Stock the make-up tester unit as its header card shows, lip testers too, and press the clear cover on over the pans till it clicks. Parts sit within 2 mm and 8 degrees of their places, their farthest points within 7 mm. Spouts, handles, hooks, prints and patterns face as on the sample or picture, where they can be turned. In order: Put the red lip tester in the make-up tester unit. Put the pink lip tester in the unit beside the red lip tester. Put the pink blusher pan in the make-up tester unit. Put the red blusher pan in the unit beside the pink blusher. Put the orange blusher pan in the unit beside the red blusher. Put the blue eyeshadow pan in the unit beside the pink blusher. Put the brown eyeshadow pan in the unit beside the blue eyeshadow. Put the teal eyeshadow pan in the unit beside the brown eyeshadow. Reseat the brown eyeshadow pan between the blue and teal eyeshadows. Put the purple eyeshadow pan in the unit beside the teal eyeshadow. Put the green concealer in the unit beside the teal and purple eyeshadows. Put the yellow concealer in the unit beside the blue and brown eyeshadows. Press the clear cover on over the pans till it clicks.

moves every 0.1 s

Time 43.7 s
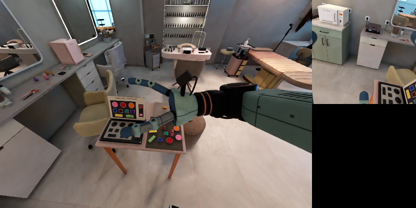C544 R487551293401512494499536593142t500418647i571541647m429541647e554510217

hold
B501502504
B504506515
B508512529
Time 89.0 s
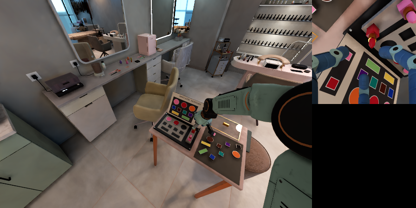C544 R571644350505595531405495530051t500466647i530517647m471517646e559528268

R544503470499501497500
R543507471499500497500
R543510471499501497500
R543511471497501497500
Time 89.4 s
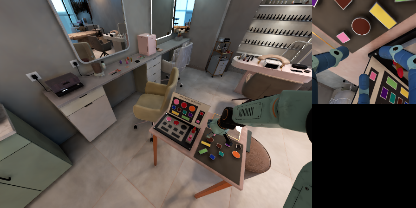C544 R590647337509595530405499531051t500466647i530517647m471517646e565525262

R543513472494500498500
R543514472490501500500
R544515472488501502500
R542516473487500504500
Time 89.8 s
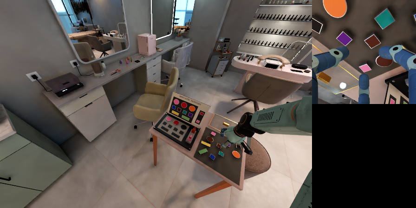C544 R609654325507599516405502531051t500466647i530517647m471517646e574528263

R541517474486500506500
R539517476487500506500
R530517481492500504500
R520515486496500501500
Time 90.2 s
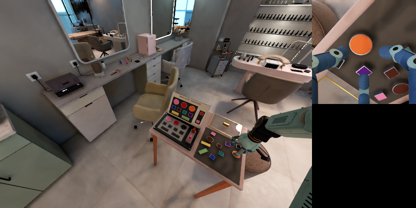C544 R624661315499600501405499531051t500466647i530517647m471517646e586535267

R509508493
R502503498
hold
hold
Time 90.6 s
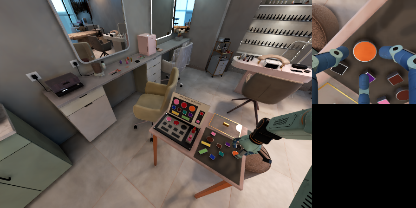C544 R625663314500600500405500531051t500466647i530517647m471517646e588537268

R499506499
R499512498
R499514499500500501500
R499513500t500506500i495497500m504498501
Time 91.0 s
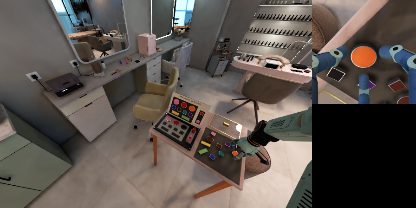C544 R625667313499600500405499531051t500466647i530517647m471517646e589539269

R500510500
R500506500t500506500i495497500
Rt500502499i498499499m501499499
R500501500t500505499i493496498m506496498
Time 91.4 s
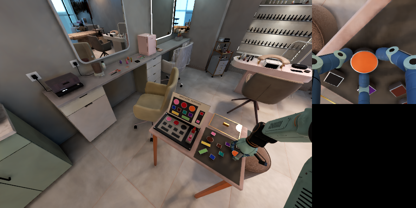C544 R625670313499600500405499531041t500472647i525514647m474515647e590540271

Rt500509497i489494496m512493496
Rt500512496i485492494m515491494
hold
hold
R495491503501500499500
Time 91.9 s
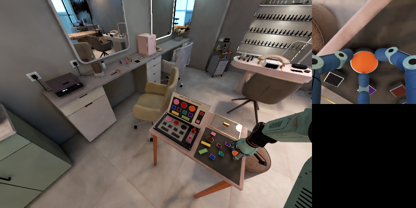C544 R624669313499600500405499531038t500474646i523514646m476514646e590541271

R489481507503500498500
R480475513507498495500i487492494
R470474519511497493500
R464475523513496493500
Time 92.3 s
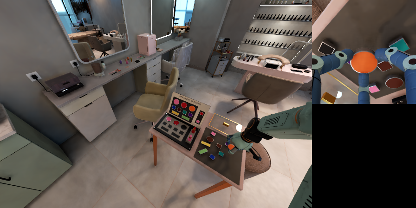C544 R614659321507599513404504528038t500474646i523513646m476514646e581532266

R462478525512496494500
R462480525511496496500
R460481526510496498500
R460482527506496500500
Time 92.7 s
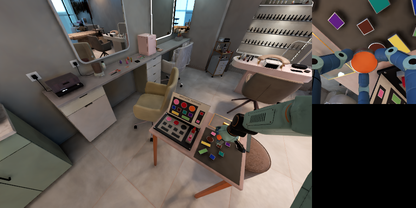C544 R597650332512595528403505523038t500474646i523513646m476514646e570525262

R460483528502496501500
R460485528500496501500
R460487528500496502500
R459488528500496502500
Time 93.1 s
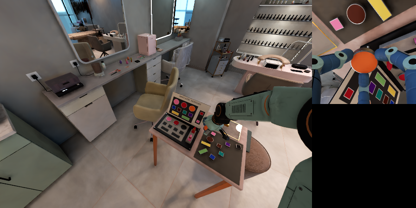C544 R580643344509595529402504517038t500474646i523513646m476514646e563525263

R460491528499496502500
R459496530496496503500
R460502530492496503500
R463514527488496503500
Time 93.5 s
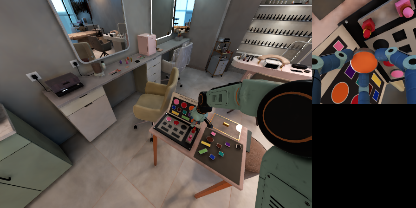C544 R562643357504598520401502511038t500474646i523513646m476514646e557530271

R469527523486496503500i487492495m514493495
R477537517486496503500
R486542511487496502500
R494535505492498501500
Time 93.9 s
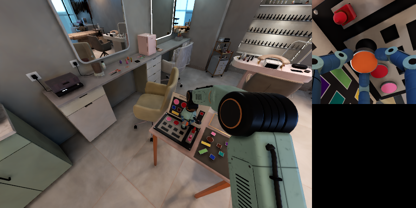C544 R553659363500600500400500505038t500474646i524513646m476514646e554547288

R498527502
R500513500
hold
hold
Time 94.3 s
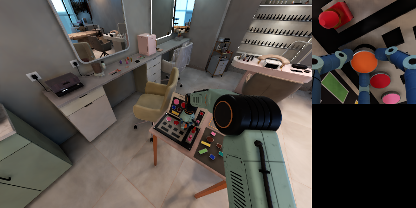C544 R553664363500600499400500505038t500474646i524513646m476514646e553552292

Rm512493495
R500500500
R500502499
R499503498
R499504499
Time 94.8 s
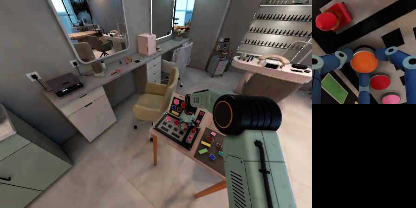C544 R552665362500600499400500505038t500474646i524513646m476514646e553552292

R500504500
R500505500
R500504499
R500503499
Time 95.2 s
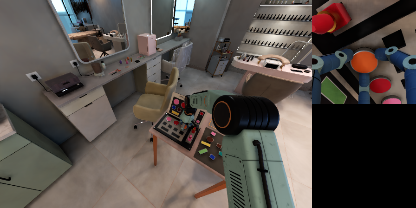C544 R552666362500600499400500505038t500474646i524513646m476514646e553553293

R500501500
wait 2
Rt500505498i493496498m506496498
Rt500501500i499500500m500500501
Rt500498500i502501500m498501500
R500501500t500496500i504502500m496502500
hold
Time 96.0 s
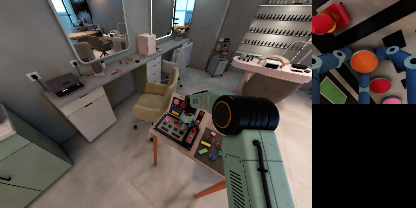C544 R552667362500600499400500505043t500470647i526514646m474515646e553553293

Rm497502500
hold
Ri502501500m498502500
hold
R500500500i502502500
R500494500m498501501
R500483500m499500501
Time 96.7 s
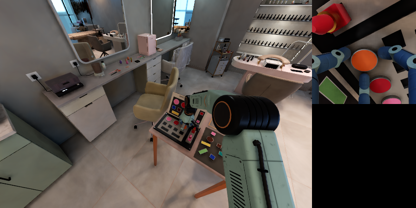C544 R552666362500600499400500505048t500469646i529516646m472517646e553552292

R501472498504502500500t500501500i498500500m501499500
R503464495510505500500t500505499i493496499m506496498
R507461488514507499500t500501500i499499500m502498499
R512461480515508499500t500505498i494496498m507496498
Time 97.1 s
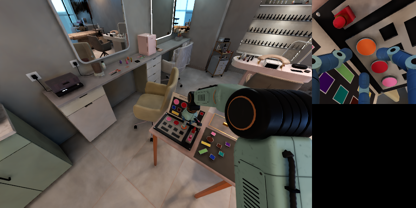C544 R554651360501599512401500512041t500472646i525514646m474515645e554539282

R518470471512508500500t500501500i499499500m501500500
R523484463508509500500t500505499i493496499m506497499
R526497460504509501500t500500501i500500501m500500501
R527506459501509501500t500497501i502502501m498501501
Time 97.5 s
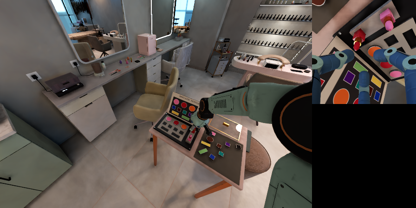C544 R564643345503597526403497524033t500475645i521512645m478513645e557525265

R527513459498509501500
R527517460496509501500i503502501m497501501
R526518462493509501500
R525520463489508503500
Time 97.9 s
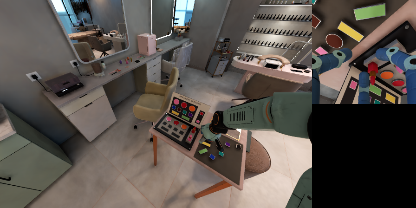C544 R575650328505598520407497538041t500471646i525515647m475514646e561523260

R524521466486508504500
R522521469485508504500
R518519475488506503500
R513518482
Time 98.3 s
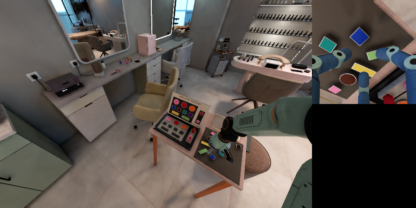C544 R584659314500600501412499548042t500471646i525515647m475514646e567526264

R507514488
R502506495
hold
hold
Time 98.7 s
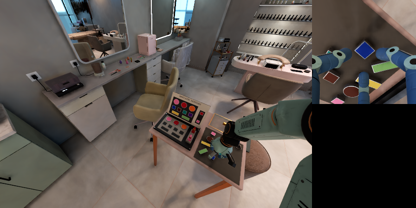C544 R586663310500600500412500548042t500471646i525515647m475514646e569528266

R499506500499500500500
R499512499
R499514499
R500513499t500505500i496497500m504498500
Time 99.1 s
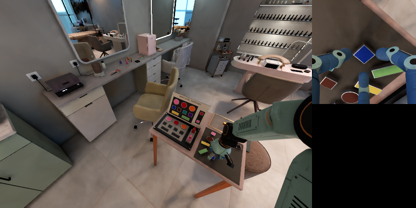C544 R586667310500600499412500548042t500471646i525515647m475514646e570530268

R500510500
R500506500i496497500m504498500
R500503500t500504500i496498500m504498500
Ri496498499m503498499
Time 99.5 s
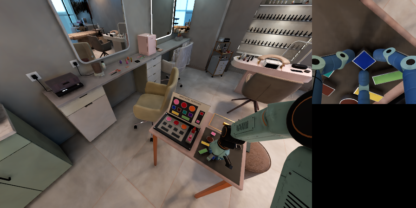C544 R586670310500600499412500548032t500476646i521512647m478512647e571532270

Rt500506498i491495497m508495497
Rt500510496i487493494m513493494
Ri487493493
Ri488493494m513493494
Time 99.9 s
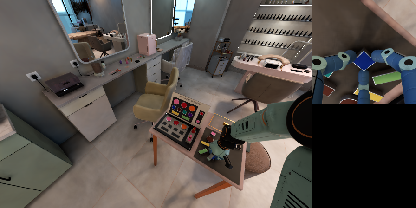C544 R586670310500600499412500548028t500478646i519510646m480511646e571532270

R499498501t500509496
R498488502502500500500i489494495
R494476505505499499500
R485467511510498497500
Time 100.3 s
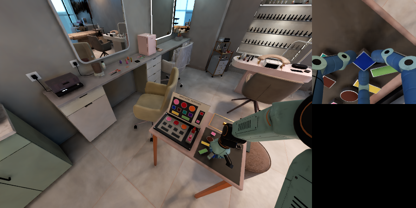C544 R585665311500600503412499548027t500478646i519510646m480511646e569528266

R476464520514498497500
R469467526515498498500
R465472530514497499500
R463477533511497500500
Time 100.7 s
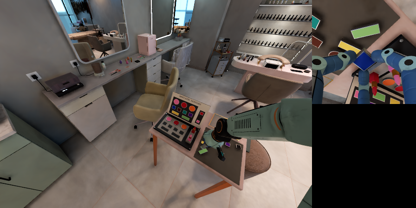C544 R573650323504597524410493544027t500478646i519510646m480511646e560520256

R461482535508497501500
R460487535504497502500
R459492536501497503500
R459499537500497503500
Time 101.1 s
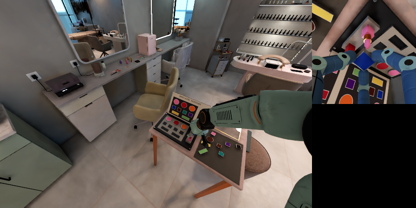C544 R555644338501595531409488539027t500478646i519510646m480511646e555522259

R459505538500497502500
R460510536497498501500
R461515535493498501500
R462520535489497501500
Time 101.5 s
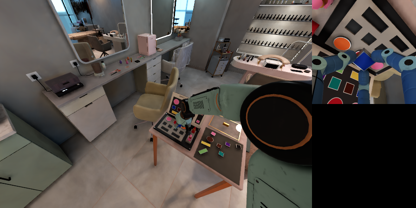C544 R537648354499597525408489537027t500478646i519510646m480511646e548531273

R462523536486497500500
R464525535485497499500
R466526532485498498500
R475523524491499498500
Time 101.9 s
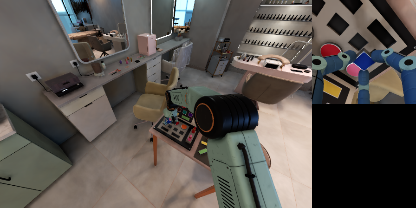C544 R521659368500600502406499534027t500478646i519510646m480511646e538554293

R484519515
R493510507i488495495
R498503502501499501500
hold
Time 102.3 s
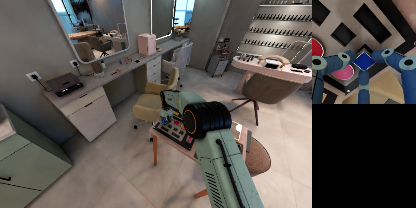C544 R517664372500600499406501534027t500479646i519511646m480511646e535563297

hold
hold
R500501499
R499503498
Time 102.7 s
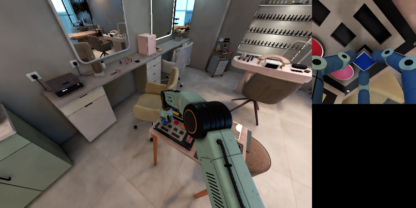C544 R517664372500600500406500533027t500479646i519511646m480511646e535562297

R499504499
R500504500
R500504500
R500504500
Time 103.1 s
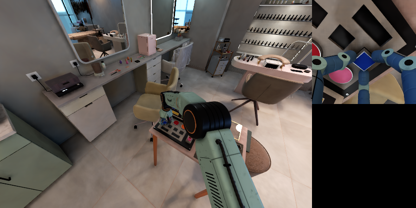C544 R517666371500600500406500533027t500479646i519511646m480511646e535563297

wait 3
Rt500504498i494497497m507496497
Rt500499500i499500500m501500500
Rt500498500i502501500m498501500
Rt500497500i503502500m497502500
R500501500
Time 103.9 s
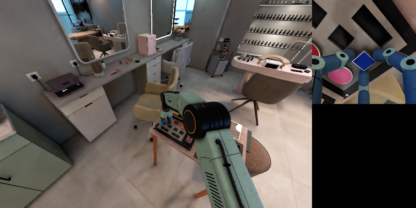C544 R517667372500600500406500533033t500476646i521512646m478513646e535563297

hold
Rt500499500i502501500
hold
R500500500i502501500
R500499500
R502494499
R506485497t500499500
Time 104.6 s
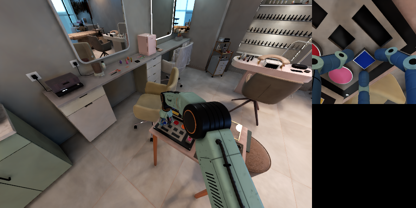C544 R517666371500600500406500533036t500474646i523513646m477513646e536563297

R515477493504501500500t500497500i502501500m498501500
R526474486510501501500t500497501i502501501
R535472481514501502500
R539475478515501501500
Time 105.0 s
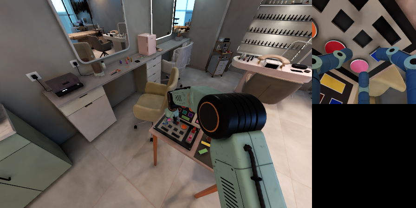C544 R527655366498599513406494534041t500471647i525514647m475514646e542546287

R542478478514501500500
R541481478511501499500
R542484478508501498500
R544488478503502498500
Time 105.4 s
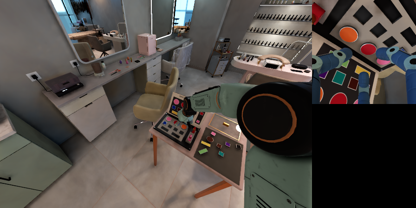C544 R546646357499595531407489534041t500471647i526515647m475514646e551530272

R545492478500502498500
R545496478499502497500
R545501478499502497500
R544505478499501497500
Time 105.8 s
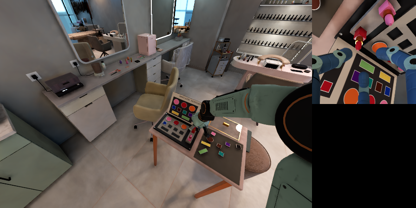C544 R566644347503595531407491537041t500471647i526515647m475514646e558525265

R544510479496501498500
R545513479492502499500
R543517480489502500500
R542519481486501501500
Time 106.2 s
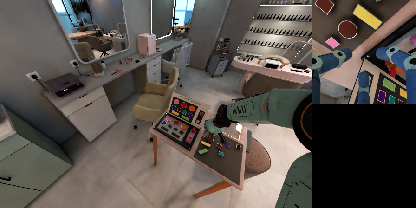C544 R585650338505598521408496539041t500471647i526515647m475514646e565527266

R542521482485501503500
R540522482485501504500
R533521485489501503500
R522518490495501501500
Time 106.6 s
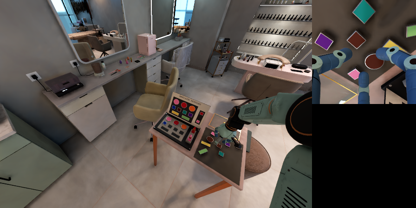C544 R601659330499600501409499540041t500471647i526515647m475514646e576536273

R512513493
R504506497
hold
hold
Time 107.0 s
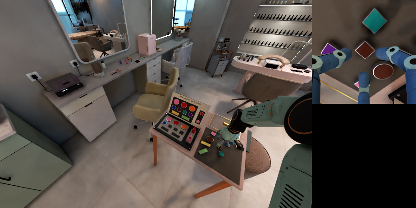C544 R605663328499600500409500541041t500471647i526515647m475514646e578538274

hold
R499506499
R498513498
R499515499
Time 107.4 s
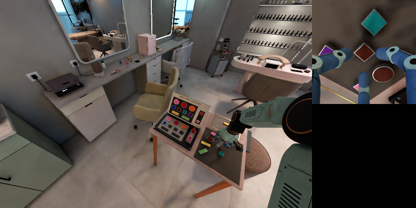C544 R604665328500600500409500541041t500471647i526515647m475514646e578539275

R500513500500499500500t500506500i495497500m503498501
R500510500
R500506500t500506500i495497500m504498501
Ri496498500m505498500
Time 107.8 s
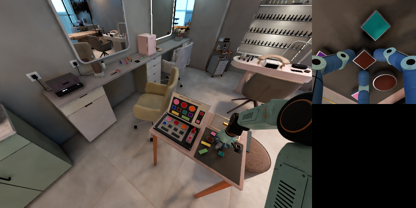C544 R604670328500600500408500540033t500477647i521512647m477513647e579541277

Rt500505498i494497497m506497497
Rt500509497i489494495m511494495
Rt500511495i486492493m513492493
hold
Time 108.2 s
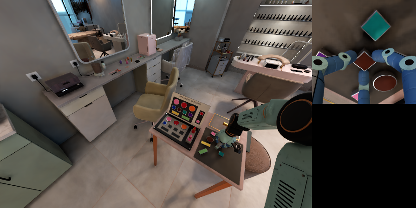C544 R604670328500600500408500540028t500479646i519511646m480512646e579541277

Rm513492494
R499499501t500507497i486494494m513494494
R496490502502500499500t500504499m514497495
R491480504504500498500
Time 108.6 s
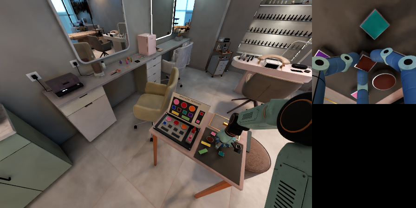C544 R603668328500600501408500540023t500484644i519509646m480508645e578540276

R479472508509500497500i485496494
R469469513513500496500t500503499i487498495m513499496
R463469516515499496500t500501499i489499496m511500496
R461473517514499497500t500499500i491500497m509501497
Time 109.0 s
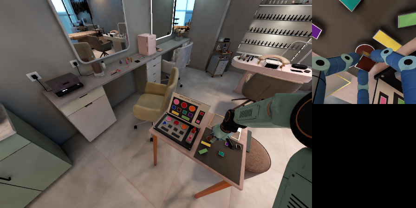C544 R594657333505599515408499540023t500484645i519509646m480509646e569529268

R459476519511499499500t500498501i493500498m507501498
R457479521508499501500m508501498
R455483522504499502500t500503498i491496496m509496496
R454489522501499503500t500496501i499501500m502500500
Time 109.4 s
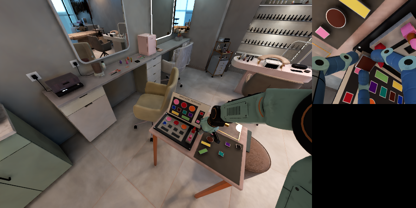C544 R573646343506595530408494538025t500482645i519509646m480511646e560525264

R454495523501499503500i499502501m502500501
R462500519501499503500
R482501509m503500500
Rm504500499
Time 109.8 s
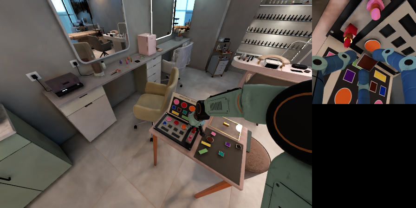C544 R558645350503595531408491537029t500478646i521511648m479511648e556527267

Ri497500499m504499499
R500500500500500500500i496500499m504499499
Rm504499499
hold
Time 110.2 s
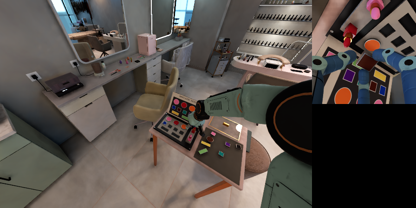C544 R558645350502595531408490537029t500478646i521512648m480511647e555527267

Ri495500498m505499498
Ri495499498
R494500503499501500500
R485500507498501500500i495499498m505499498
R474506512494503501500i494499498
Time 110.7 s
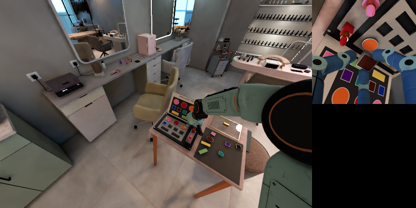C544 R555645352503595530408491538029t500478646i520511647m480511647e554527268

R466515516490506501500m506499498
R462522520489508502500
R461525520490508503500i494499498
R465524517490507503500i493499498
